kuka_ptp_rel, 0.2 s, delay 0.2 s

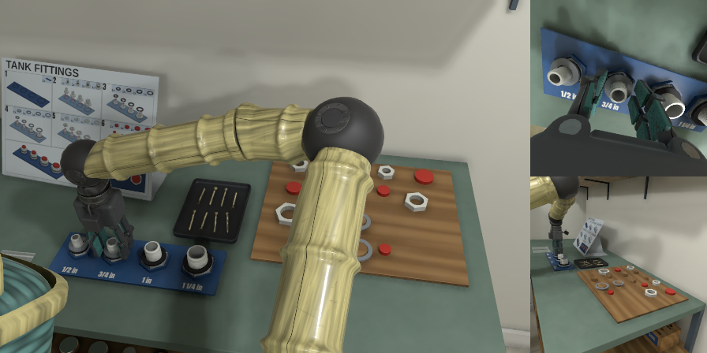R joints 117 11 70 106 -68 -70 87, 599 166 48, 0 0 -100, -1 -100 0, 47. Torso joints 510. Base. Camera -39 -262 869, 73 11 -67, 14 -99 -1

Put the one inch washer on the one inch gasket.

PTP_REL {A1 0.21, A2 0.00, A3 0.12, A4 -0.12, A5 0.28, A6 -0.16, A7 -0.14}
GRIP(57.7)
